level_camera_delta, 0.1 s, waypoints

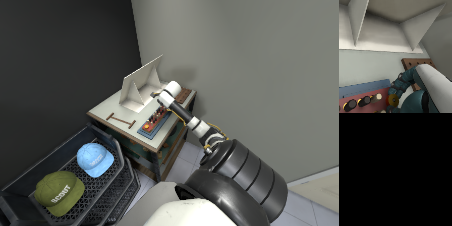R -24 535 594, 0 100 1, -29 -1 96, 16, tips 14 31 124, 24 61 125, 7 63 125, -10 41 57, -21 40 52. Base. Head -46 45. Camera 603, 1 72 69, 100 -1 0

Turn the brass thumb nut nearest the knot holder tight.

R500500500500496500486t501505499i500499500m499497499r500500500l500500501 B500500500 E505500
